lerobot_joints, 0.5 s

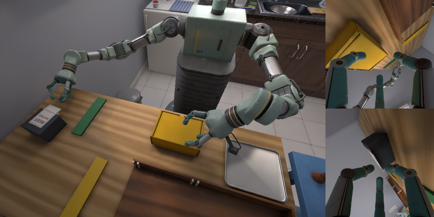R joints 16 60 18 68 -103 62 -4, 563 -657 90, 93 15 -35, -31 83 -47, 30, tips 0 -23 146, 20 12 146, -19 11 146. L joints 77 20 -50 78 -124 103 9, 605 4 156, 11 -63 -77, 97 -10 22, 73, tips 0 45 146, 39 -22 146, -39 -22 146. Torso joints 267. Base. Camera 876 -21 630, -59 -18 -79, -29 96 0
{"right_j1.pos": 15.7, "right_j2.pos": 59.9, "right_j3.pos": 18.4, "right_j4.pos": 68.3, "right_j5.pos": -102.6, "right_j6.pos": 62.5, "right_j7.pos": -4.3, "right_grip.pos": 21, "right_thumb_x.pos": 0.0, "right_thumb_y.pos": -23.3, "right_thumb_z.pos": 146.5, "right_index_x.pos": 19.5, "right_index_y.pos": 11.7, "right_index_z.pos": 146.3, "right_middle_x.pos": -19.4, "right_middle_y.pos": 11.0, "right_middle_z.pos": 146.3, "left_j1.pos": 76.7, "left_j2.pos": 19.6, "left_j3.pos": -50.2, "left_j4.pos": 77.6, "left_j5.pos": -124.4, "left_j6.pos": 103.1, "left_j7.pos": 9.4, "left_grip.pos": 51, "left_thumb_x.pos": 0.0, "left_thumb_y.pos": 44.9, "left_thumb_z.pos": 146.5, "left_index_x.pos": 38.5, "left_index_y.pos": -22.1, "left_index_z.pos": 146.2, "left_middle_x.pos": -38.5, "left_middle_y.pos": -22.2, "left_middle_z.pos": 146.1, "t1.pos": 266.9, "forward.pos": 0.0, "left.pos": 0.0, "turn_left.pos": 0.0}

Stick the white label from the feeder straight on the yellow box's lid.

{"right_j1.pos": 20.7, "right_j2.pos": 59.2, "right_j3.pos": 14.3, "right_j4.pos": 65.1, "right_j5.pos": -103.4, "right_j6.pos": 61.9, "right_j7.pos": -5.1, "right_grip.pos": 21, "right_thumb_x.pos": 0.0, "right_thumb_y.pos": -22.9, "right_thumb_z.pos": 146.1, "right_index_x.pos": 19.8, "right_index_y.pos": 11.9, "right_index_z.pos": 146.4, "right_middle_x.pos": -20.4, "right_middle_y.pos": 11.5, "right_middle_z.pos": 146.5, "left_j1.pos": 76.7, "left_j2.pos": 19.6, "left_j3.pos": -50.2, "left_j4.pos": 77.5, "left_j5.pos": -124.4, "left_j6.pos": 103.1, "left_j7.pos": 9.3, "left_grip.pos": 52, "left_thumb_x.pos": 0.0, "left_thumb_y.pos": 45.2, "left_thumb_z.pos": 146.5, "left_index_x.pos": 38.9, "left_index_y.pos": -22.2, "left_index_z.pos": 146.3, "left_middle_x.pos": -38.9, "left_middle_y.pos": -22.3, "left_middle_z.pos": 146.1, "t1.pos": 266.9, "forward.pos": 0.1, "left.pos": 0.0, "turn_left.pos": 0.0}
